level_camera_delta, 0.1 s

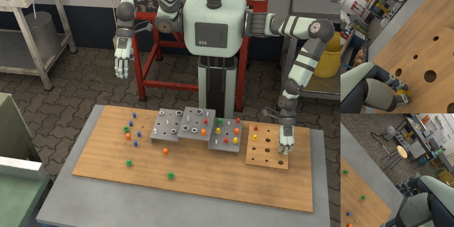R -217 849 1090, 0 100 0, -23 0 -97, 81, tips 13 -10 103, 18 89 104, 3 90 105, -11 90 102. L 368 1212 958, -1 100 0, 6 0 100, 6, tips 12 -27 105, 20 -44 106, 6 -48 105, -8 -34 55. Base. Camera 2103, -5 71 70, 100 7 0

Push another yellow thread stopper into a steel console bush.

R500500500500500500500 L500501500500500500494t502493498i500499499m500502499r500500497 B500500500
